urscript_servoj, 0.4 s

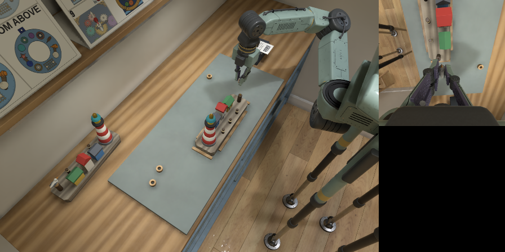R joints 72 106 -65 123 117 -101 -28, 581 -40 186, 1 0 -100, 100 -9 1, 14. Torso joints 615. Base. Camera 320 730 977, 32 -48 -82, -84 -54 -1
servoj([1.2587, 1.8465, -1.1322, 2.1454, 2.0379, -1.7635, -0.4902])
rq_move(226)
set_torso([0.615])
set_base([0.000, 0.000, 0.0000])

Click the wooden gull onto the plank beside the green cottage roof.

servoj([1.3042, 1.7986, -1.2460, 2.2633, 1.9485, -1.6655, -0.5427])
rq_move(255)
